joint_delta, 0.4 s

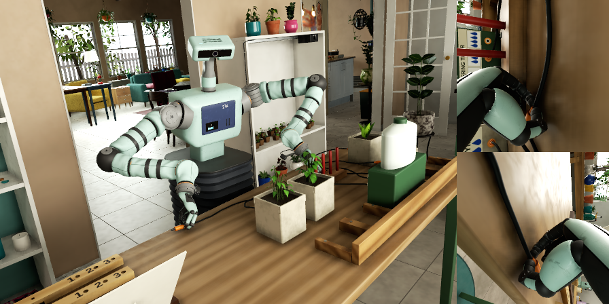R joints 20 74 -29 123 47 -97 74, 447 -427 1, -3 -54 -84, 100 -5 0, 0, tips 15 30 90, 16 46 91, 6 37 57. L joints 100 59 -121 126 45 -85 107, 481 225 1, 23 49 -84, -91 42 0, 0, tips 14 -30 90, 16 -45 91, 6 -37 56. Torso joints 206. Base. Camera 1400 -915 564, -77 57 -29, 61 78 -9

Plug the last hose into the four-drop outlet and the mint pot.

R472543530548532486523501t501504498i501496498m500500497 L518522506560531452518500t501495498i501504498m500500497 B500500500
